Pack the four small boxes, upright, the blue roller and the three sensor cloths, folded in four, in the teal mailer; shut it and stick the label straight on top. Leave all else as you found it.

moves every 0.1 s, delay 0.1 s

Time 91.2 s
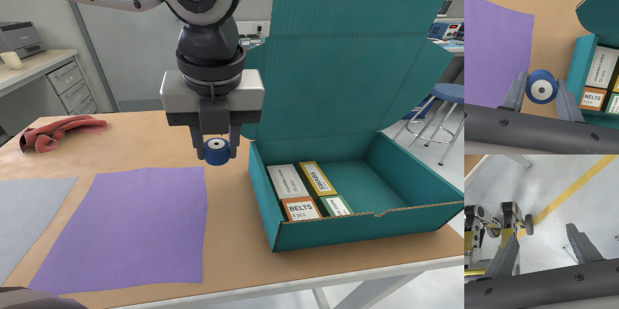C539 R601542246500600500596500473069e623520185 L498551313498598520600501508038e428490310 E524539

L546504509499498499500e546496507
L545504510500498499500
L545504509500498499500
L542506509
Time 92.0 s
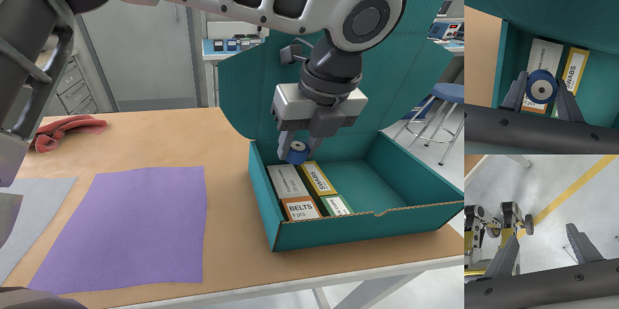C539 R601541246500600500596500473069e623520185 L530559322496598519599501514038e461492316 E524539

L502529505e505509505
L500525502
L499518501
L500510501
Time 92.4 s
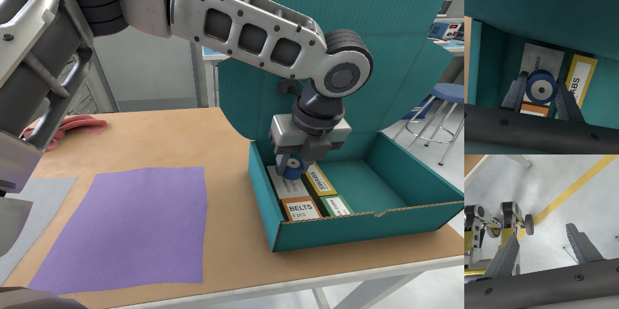C539 R601542246500600500596500473069e623520185 L531570324497598519599500514038e464497318 E524539

L500505500
hold
hold
hold
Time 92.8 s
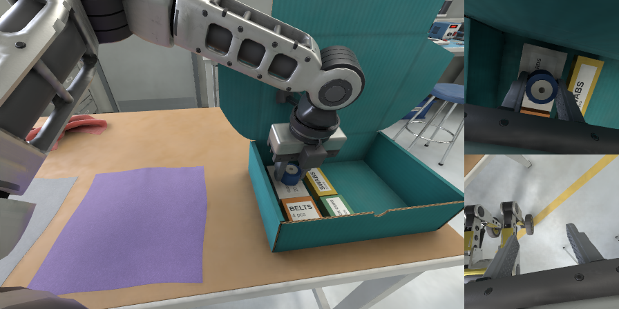C539 R601542246500600500596500473069e623520185 L531575324497598519599500514038e464498319 E524539

L500500500
L500501500
hold
L500501500
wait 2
L500500500500500500515
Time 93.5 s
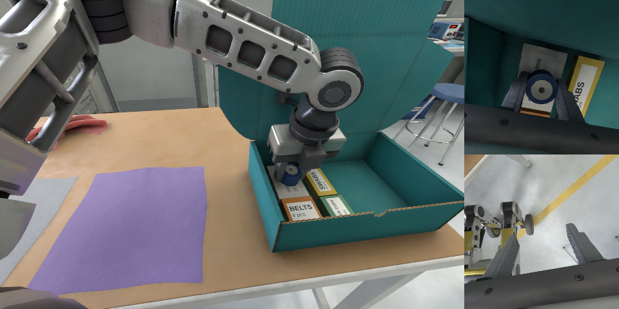C539 R601542246500600500596500473069e623520185 L531575324497598520599500514038e464498319 E524539

hold
hold
hold
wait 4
L500493499
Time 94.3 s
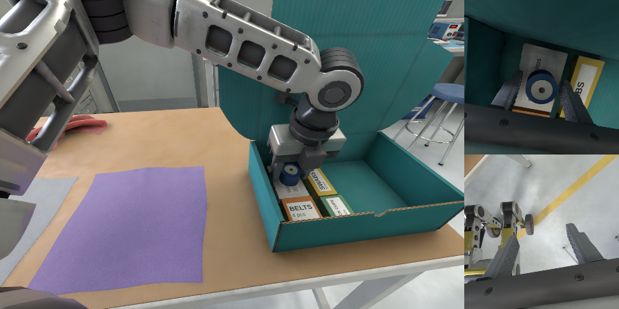C539 R601542246500600500596500473069e623520185 L531575324497598520599500514053e464498319 E524539

L500484499
L501475499
L500470497500501500500
L495466492500503500500e490483491
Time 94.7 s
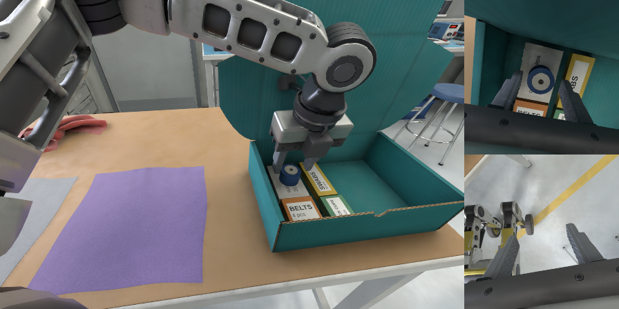C539 R601542246500600500596500473069e623520185 L531567324497598520599500513053e463496318 E524539

L490464487500506500500
L487466485500508500500
L486472486499510501500
L485482489498512501500
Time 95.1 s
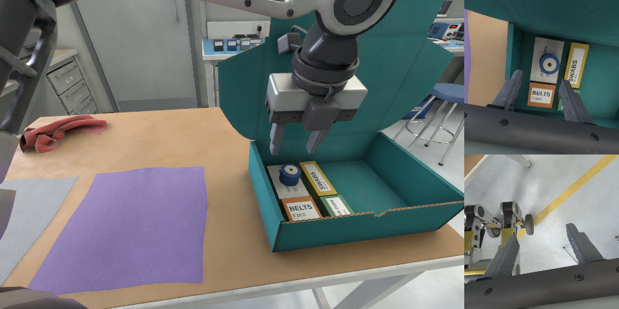C539 R601542246500600500596500473069e623520185 L527553319499598520600499505053e457489314 E524539

L483491491498514501500
L482496492498515502500
L483496493497515502500
L483495493497515501500
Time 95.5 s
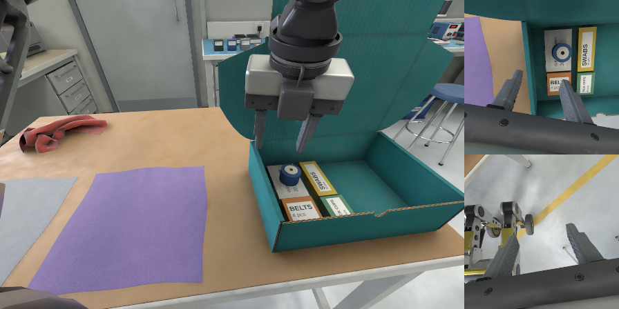C539 R601542246500600500596500473069e623520185 L520548315502598517599501484053e448489314 E524539

L482495493498514501500e480502499
L482495493498514501500e481502498
L482495492497515502500e481505499
L482496493497515502500e482506499
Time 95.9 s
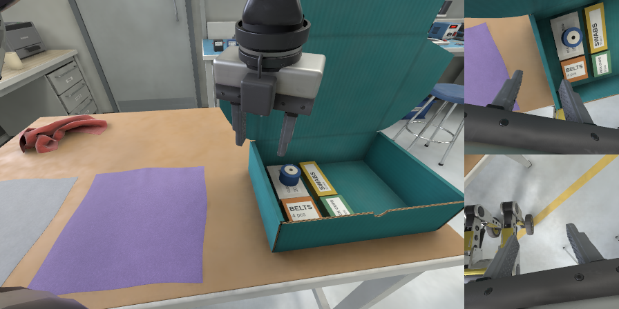C539 R601542246500600500596500473069e623520185 L511545311504599512592501460053e439491314 E524539

L482495493498515501497
L482495492498515501500
L482495492497514502500
L483495493497514502500
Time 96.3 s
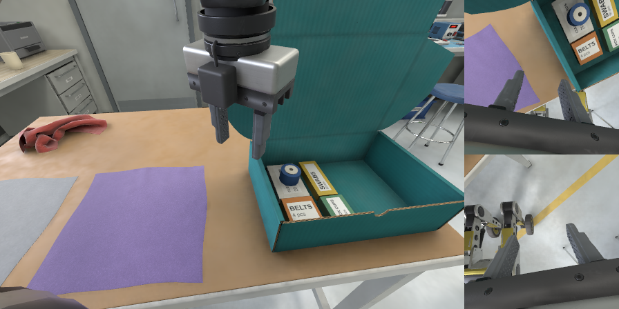C539 R601541246500600500596500473069e623520185 L503543308504600508580501440050e430493314 E524539

L483496493498514501500
L486497494498512501500
L489497496498508501500
L495498498499504501500
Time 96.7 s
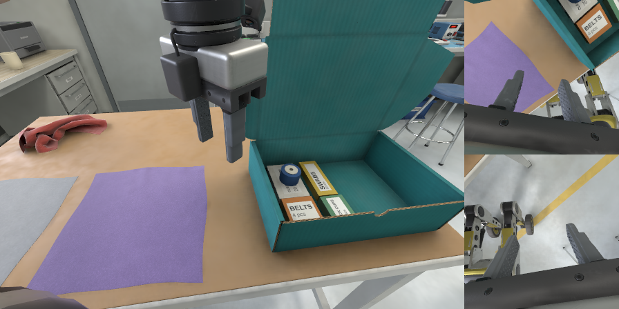C539 R601541246500600500596500473069e623520185 L497541305504600504567500425050e424497313 E524539

hold
L500500500500500500500
hold
R500499500
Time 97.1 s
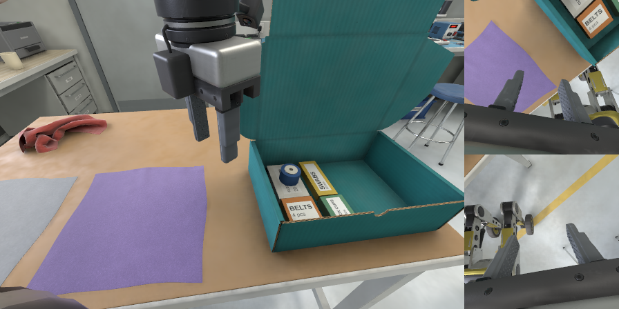C539 R601541246500600500596500473069e623520185 L496541304504600503565500424050e423497313 E524539

R500495500e500495500 L500496500e500494499
R500488500e500488500 L500488500e500486499
R500481500e500481500 L500480500e500480500
R500476500e500477500 L500475500e501477500
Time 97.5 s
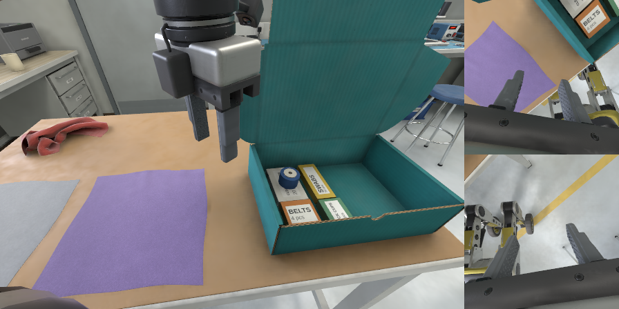C539 R601541246500600500596500473069e623521185 L496540304504600503565500424050e423498313 E524539

R500474500e500475500 L500474500e501477499
R500477500e500478500 L500478500e501479499
R500480500e500480500 L500481500e500480500
R500481500e500481500 L500481500e500480500
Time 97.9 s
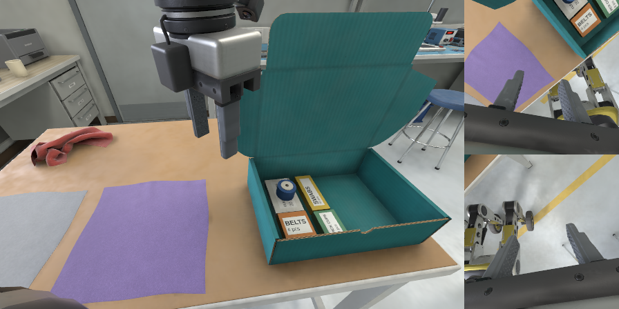C539 R601540246500600500596500473069e622520185 L496539305504600503565500424050e423497312 E524539

R500485500e500483499 L500484500e500482501
R500492500e501490499 L500492500e500487501
Le500495501
hold
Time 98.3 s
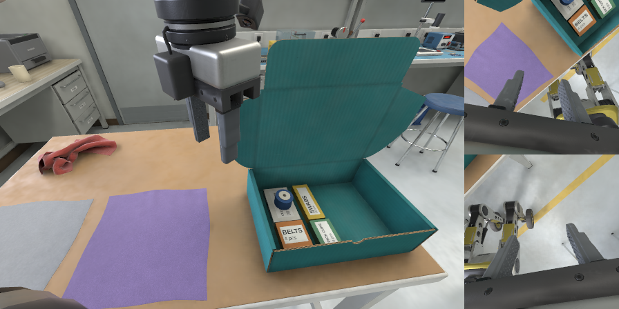C539 R601542246500600500596500473069e623520185 L496541304504600503565500424050e423497313 E524539

L500499500
hold
hold
R499500500
R497500501500500502500
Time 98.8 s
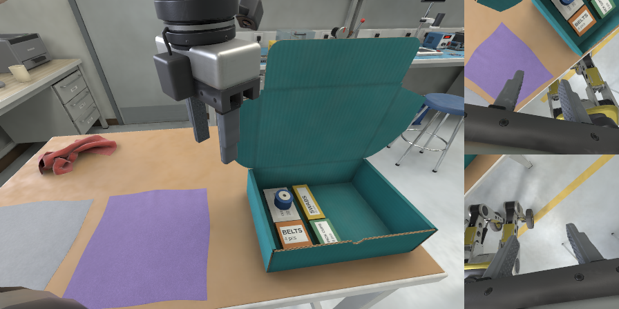C539 R601542246500600500596500473069e623520185 L496541304504600503565500424050e423497313 E524539

R493501503501501504500
R488501506502501506500
R482501507502502508500
R477501508501503510500
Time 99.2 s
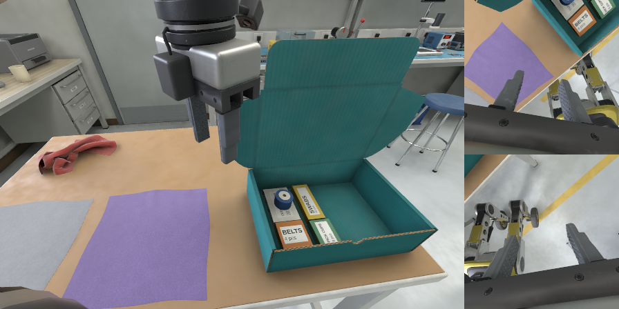C539 R599542246496600501596504472069e623520185 L496541304504600503565500424050e423497313 E524539

R473500510501503513500
R469498511502504516500
R464496511501506519500
R459493511499508521500
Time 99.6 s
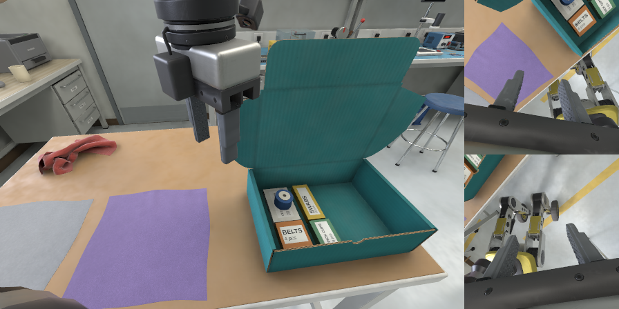C539 R586542251476597505591524467069e623518187 L496541304504600503565500424050e423497313 E524539

R456489512498510524500
R454485513496512526500
R453479514493514528500
R454473516490516531500
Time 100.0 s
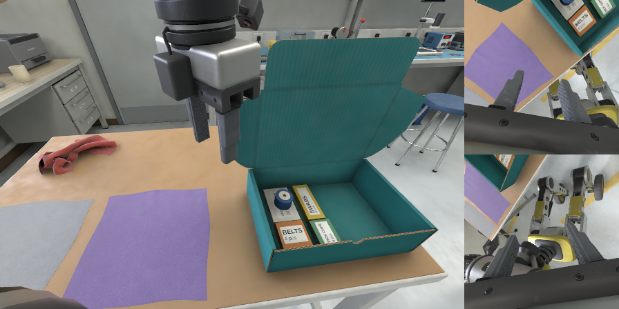C539 R567538256445583507572552454069e623516189 L496541304504600503565500424050e423497313 E524539

R456468519487517533500
R461464522483519534500
R467461526479521535500
R475461531475523536500
